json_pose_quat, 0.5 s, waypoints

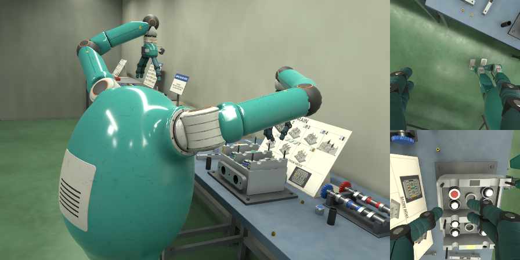R 534 -146 1088, -2 1 -100, -95 31 2, 37, tips 0 -28 145, 12 27 147, -12 27 147. L 337 429 1256, 0 0 -100, 0 -100 0, 126, tips 0 75 145, 12 -74 147, -12 -74 147. Base. Camera -573 -805 1400, 69 69 -24, 72 -69 7
{"right": {"position": [0.534, -0.146, 1.088], "rotation": [0.006, 0.589, -0.808, -0.009], "gripper": 0.037, "thumb": [0.000, -0.028, 0.145], "index": [0.012, 0.027, 0.147], "middle": [-0.012, 0.027, 0.147]}, "left": {"position": [0.337, 0.429, 1.256], "rotation": [0.001, 1.000, 0.000, 0.001], "gripper": 0.126, "thumb": [0.000, 0.075, 0.145], "index": [0.012, -0.074, 0.147], "middle": [-0.012, -0.074, 0.147]}, "base": [0.000, 0.000, 0.000]}

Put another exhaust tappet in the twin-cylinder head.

{"right": {"gripper": 0.038, "thumb": [0.000, -0.027, 0.145]}, "base": [0.016, 0.015, 0.019]}
